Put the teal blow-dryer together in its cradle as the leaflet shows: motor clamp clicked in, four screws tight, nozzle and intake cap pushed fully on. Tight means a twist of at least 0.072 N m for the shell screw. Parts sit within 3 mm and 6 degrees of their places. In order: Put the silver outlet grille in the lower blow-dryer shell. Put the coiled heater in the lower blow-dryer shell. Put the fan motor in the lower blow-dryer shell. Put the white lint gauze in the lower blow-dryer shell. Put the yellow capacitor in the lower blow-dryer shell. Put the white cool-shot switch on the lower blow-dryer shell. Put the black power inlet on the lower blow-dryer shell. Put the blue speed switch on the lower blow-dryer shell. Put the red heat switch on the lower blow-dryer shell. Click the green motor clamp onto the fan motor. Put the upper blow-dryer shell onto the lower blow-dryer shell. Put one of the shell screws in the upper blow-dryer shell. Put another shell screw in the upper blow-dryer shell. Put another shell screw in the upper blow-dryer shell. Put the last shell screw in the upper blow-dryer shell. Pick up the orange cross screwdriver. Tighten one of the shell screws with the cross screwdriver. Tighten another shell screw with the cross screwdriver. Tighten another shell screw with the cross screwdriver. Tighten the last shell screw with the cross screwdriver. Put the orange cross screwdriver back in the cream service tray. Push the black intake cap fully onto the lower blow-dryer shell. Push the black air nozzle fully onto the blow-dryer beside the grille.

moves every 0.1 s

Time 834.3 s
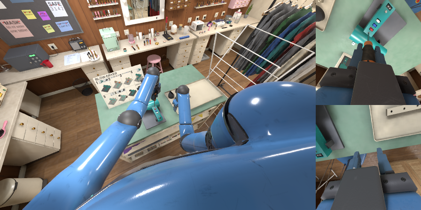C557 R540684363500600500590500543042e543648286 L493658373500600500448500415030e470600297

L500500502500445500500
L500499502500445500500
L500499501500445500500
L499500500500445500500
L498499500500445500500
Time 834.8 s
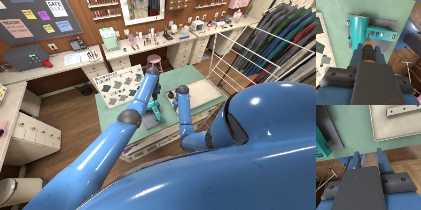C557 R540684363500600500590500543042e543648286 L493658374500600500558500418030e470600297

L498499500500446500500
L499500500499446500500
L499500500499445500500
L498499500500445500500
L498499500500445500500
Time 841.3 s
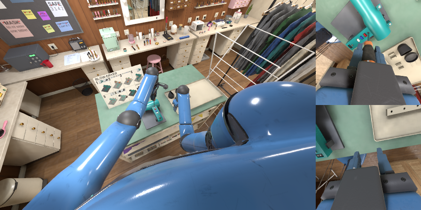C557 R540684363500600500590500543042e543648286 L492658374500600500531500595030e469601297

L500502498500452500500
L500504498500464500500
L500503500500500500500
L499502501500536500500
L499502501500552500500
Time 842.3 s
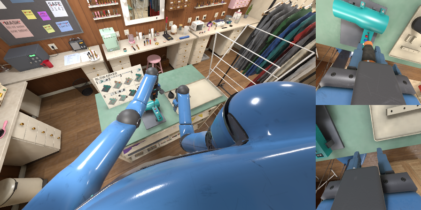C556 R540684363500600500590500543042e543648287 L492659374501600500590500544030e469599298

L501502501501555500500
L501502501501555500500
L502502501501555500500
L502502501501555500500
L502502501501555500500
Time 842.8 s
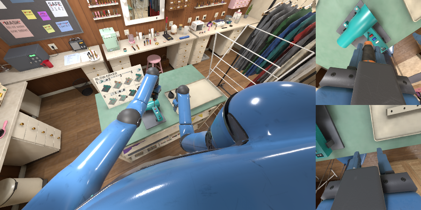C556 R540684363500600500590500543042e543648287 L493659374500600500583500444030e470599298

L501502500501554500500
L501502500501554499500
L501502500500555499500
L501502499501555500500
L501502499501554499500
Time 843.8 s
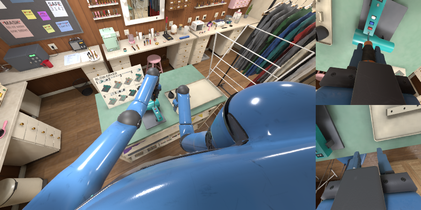C557 R540684363500600500590500543042e543648287 L493659373500600500410499455030e470600297

L499502499501551499500
L500502499500531500500
L500502500500511500500
hold
hold
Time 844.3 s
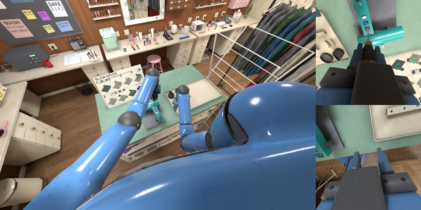C557 R540684363500600500590500543042e543648287 L493659373500600500400500503030e469602297

L500499500500497499500
L500496500500490499500
L501496500500472500500
L502497500500454500500
L502499500500447500500
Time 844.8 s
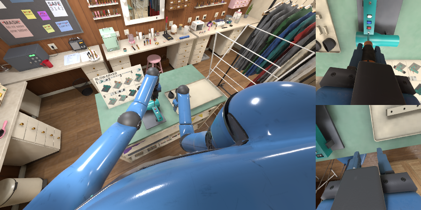C557 R540684363500600500590500543042e543648286 L493658373500600500407500462030e469602296

L501499501500446500500
L500499501499445500500
L500499501499445500500
L500499502500445500500
L500499501500445501500
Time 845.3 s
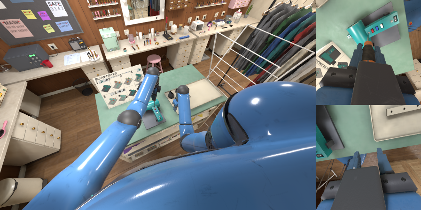C557 R540684363500600500590500543042e543648286 L493658374500600500487500401030e470600297

L500500501500445501500
L500500501500445500500
L499499500500446500500
L498499500500446500500
L498500500500445500500
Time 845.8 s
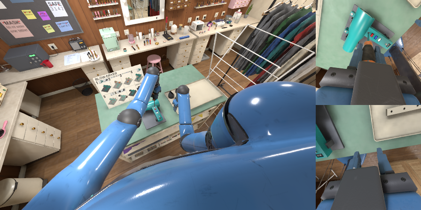C557 R540684363500600500590500543042e543648286 L493658374500600500580500440030e470599298

L498499500500445500500
L499499500500445500500
L499499499500445500500
L499499499500445500500
L498500499500445500500
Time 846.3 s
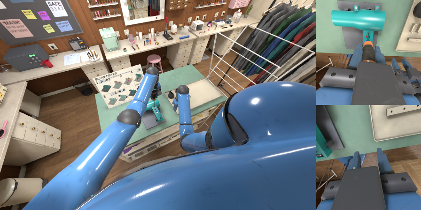C557 R540684363500600500590500543042e543648286 L492658374500600500591500540030e469600297

L499500498500445500500
L499500498500446500500
L500499498500446500500
L500499499500446500500
L501502499500452500500
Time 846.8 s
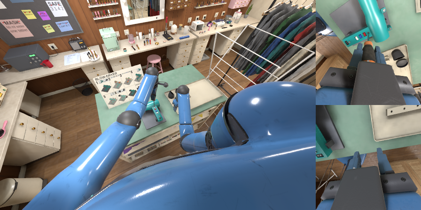C557 R540684363500600500590500543042e543648286 L492658374500600500511500599030e469601297

L501505499500465500500
L500504499500500500500
L499502500500536500500
L499502501500552500500
L499502502500554500500
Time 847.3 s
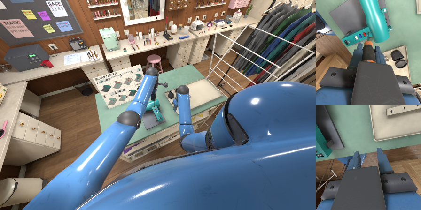C557 R540684363500600500590500543042e543648287 L492659374500600500528500596030e469601297

L500502502500554500500
L500502501501555500500
L501502501501555500500
L501501502501555500500
L501502501501555500500
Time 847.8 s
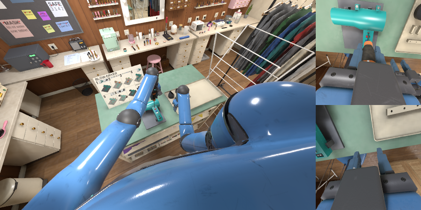C557 R540684363500600500590500543042e543648287 L492659374500600500599500514030e469599298

L501502501501555500500
L502502501501555500500
L502501501501554500500
L501502500501554500500
L501502500501555500500
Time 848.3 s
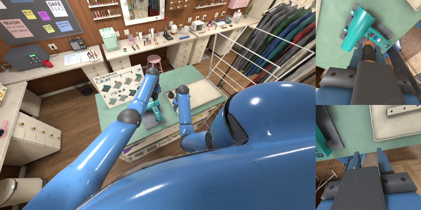C557 R540684363500600500590500543042e543648287 L493659374500600500562500421030e470599298

L501501500501555500500
L501501500501554500500
L501502500500554499500
L501502499500554499500
L501502499501554499500
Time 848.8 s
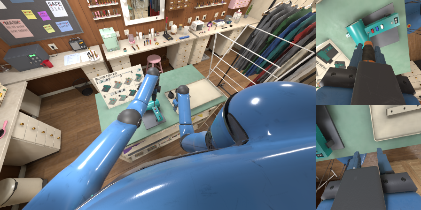C557 R540684363500600500590500543042e543648287 L493659374500600499473499404030e470599298

L500501499501555499500
L500501499500555499500
L500502499500554499500
L500502499500554499500
L499501499500550499500
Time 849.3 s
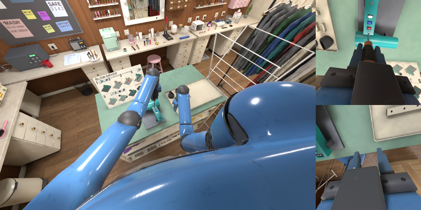C557 R540684363500600500590500543042e543648287 L493659373500600500403500475030e470601297

L500501499500531499500
hold
L500501499500502500500
hold
hold
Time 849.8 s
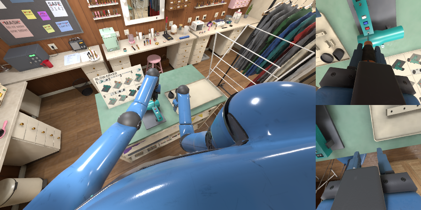C557 R540684363500600500590500543042e543648286 L493659373500600500400500504030e469602296

L500499500500496500500
L501496500500489500500
L501496500500472499500
L501497500500454500500
L501499500499446500500
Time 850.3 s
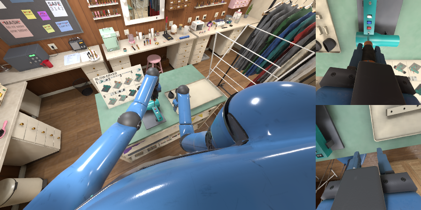C557 R540684363500600500590500543042e543648286 L493659373500600500407500462030e469602296

L502499501500445500500
L501499501500446500500
L500499501500446500500
L500499502500445500500
L500499502500445500500
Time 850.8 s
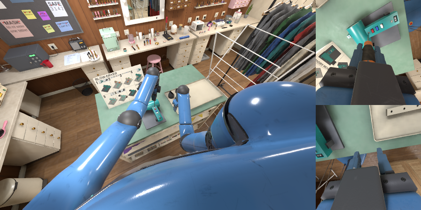C557 R540684363500600500590500543042e543648286 L493658374500600500487500401030e470600297

L499499501500445500500
L499500500499445500500
L499500500499445500500
L498499501500446500500
L498499501500446500500
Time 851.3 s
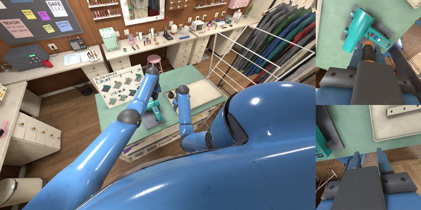C557 R540684363500600500590500543042e543648286 L493658374500600500580500440030e469599298

L499499500500445500500
L499499499500445500500
L499500499500445500500
L498500499499445500500
L498500498499445500500
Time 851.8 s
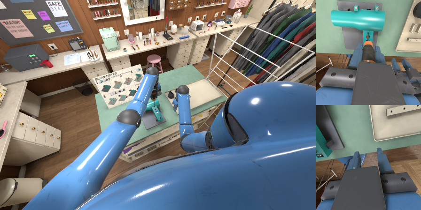C557 R540684363500600500590500543042e543648286 L492658374500600500591500540030e469599298

L499499498500445500500
L500499498500446500500
L500499499500446500500
L500500499500446501500
L500502498500452501500
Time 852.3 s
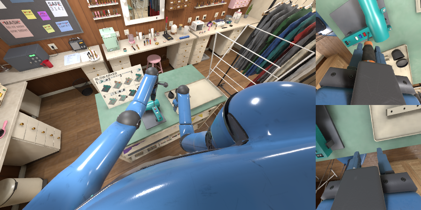C557 R540684363500600500590500543042e543648286 L492659374500600500510500599030e469601297

L501504499500465500500
L500504500500500500500
L499502500500536500500
L499502501500552500500
L499501501500554500500
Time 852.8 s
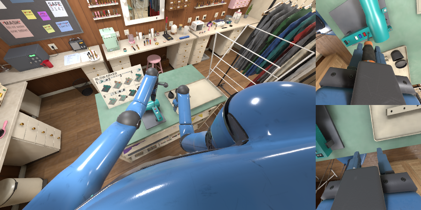C557 R540684363500600500590500543042e543648287 L492659374500600500528500596030e469601297

L500501501500555500500
L500501502500555500500
L501501501501555501500
L501501501501554500500
L501501501501554500500
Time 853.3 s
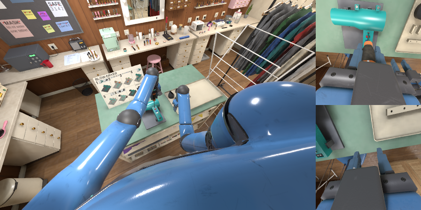C557 R540684363500600500590500543042e543648287 L492659374500600500597500524030e469599298

L501501501501554500500
L501501501501554500500
L501501501501554500500
L502501501501554500500
L502501500501554500500
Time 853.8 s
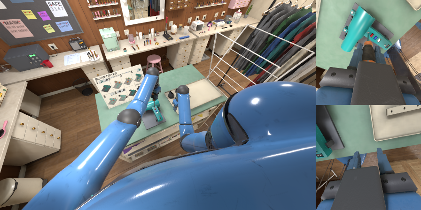C557 R540684363500600500590500543042e543648287 L493659374500600499569500428030e470599298

L501501500501554500500
L501501500501554499500
L501501500501554499500
L501501499501554500500
L501501499501554500500
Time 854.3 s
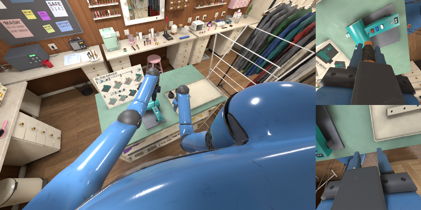C557 R540684363500600500590500543042e543648287 L493659374499600500473500404030e470600297

L500501499500555499500
L500501499500555499500
L500501499500554499500
L500501499500554499500
L499501499500550499500
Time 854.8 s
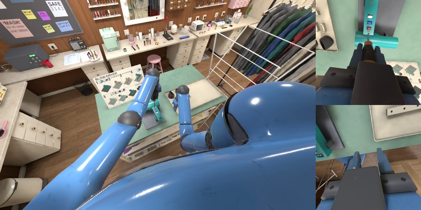C557 R540684363500600500590500543042e543648286 L493660373500600500403500475030e470601297

L500501499500531499500
hold
L501501499500502500500
hold
hold
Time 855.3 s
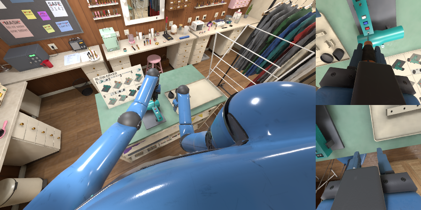C557 R540684363500600500590500543042e543648286 L493660373499600500400499504030e470602296

L500499500500496499500
L500496500500489499500
L501496500500473500500
L502497500500458500500
L501499500500452500500
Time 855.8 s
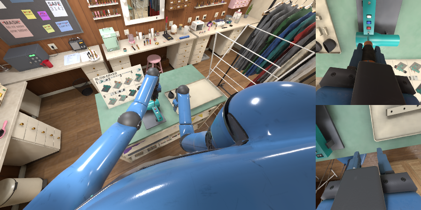C557 R540684363500600500590500543042e543648286 L493659373500600500406500465030e470602296

L501499501500451500500
L501499501500450500500
L501499501500450500500
L500499501500450500500
L500499501500450500500
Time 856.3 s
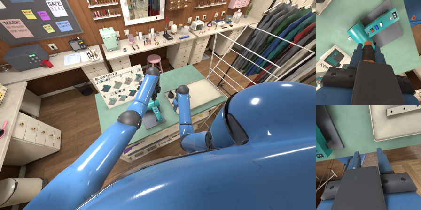C557 R540684363500600500590500543042e543648286 L493659373500600500475500403030e470601297

L500499501500450500500
L499499501500450500500
L499500501499450500500
L499500501499450500500
L499499501500450500500
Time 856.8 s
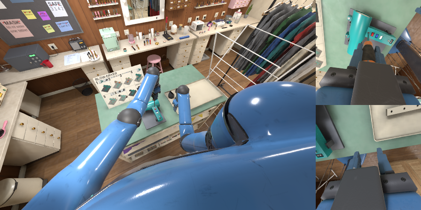C557 R540684363500600500590500543042e543648286 L493659374500600499565500424030e470598298

L498499500501450500500
L498499499500451500500
L499500499500451500500
L499502500500455500500
L499505499500466500500
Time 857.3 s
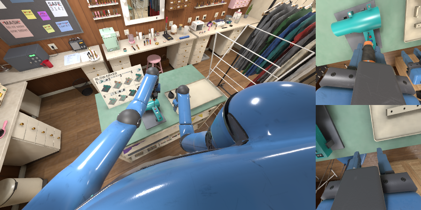C557 R540684363500600500590500543042e543648286 L492659374500600500600500507030e469599298

L500504500500501500500
L501504500500536500500
L501504500500552500500
L502504500500555500500
L502504500500555500500
